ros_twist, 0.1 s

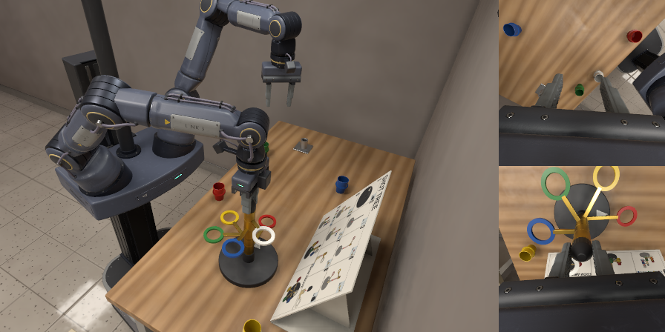R 576 -3 238, 0 0 -100, -27 96 0, 29. L 422 301 358, 0 0 -100, -70 -71 0, 54. Base. Camera 956 -454 816, -51 60 -61, 75 66 2

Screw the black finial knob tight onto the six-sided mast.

right_twist: {linear: {x: 0.000, y: 0.000, z: 0.000}, angular: {x: 0.00, y: 0.00, z: -1.39}}
right_gripper: {position: 0.021}
left_twist: {linear: {x: 0.000, y: 0.000, z: 0.000}, angular: {x: 0.00, y: 0.00, z: 0.00}}
left_gripper: {position: 0.054}
cmd_vel: {linear: {x: 0.000, y: 0.000}, angular: {z: 0.00}}
